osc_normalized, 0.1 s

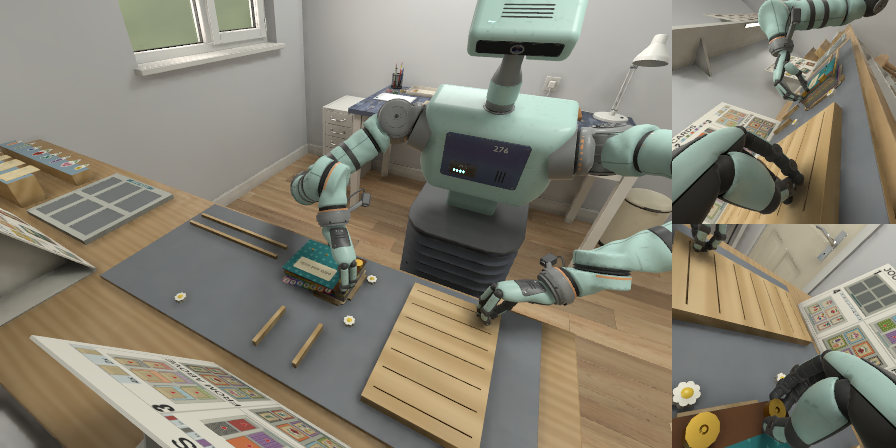R 539 -165 873, 0 1 -100, 76 64 0, 13, tips 12 26 104, 19 52 105, 4 52 104. L 481 96 858, 24 -34 -91, -51 76 -41, 0, tips 12 -42 100, 21 -41 103, 3 -35 102. Base. Camera 957 35 1345, -72 -38 -58, -48 88 2

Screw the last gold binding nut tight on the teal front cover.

[0.000, 0.000, 0.000, 0.000, 0.000, 0.000, 0.58, 0.000, -0.006, 0.001, 0.001, 0.009, 0.002, 0.000, 0.009, 0.003, 0.001, 0.002, -0.001, 0.000, 0.000, 0.000, 1.00, 0.000, 0.000, 0.000, 0.000, 0.000, 0.000, 0.000, 0.000, 0.000, 0.000, 0.000, 0.000]
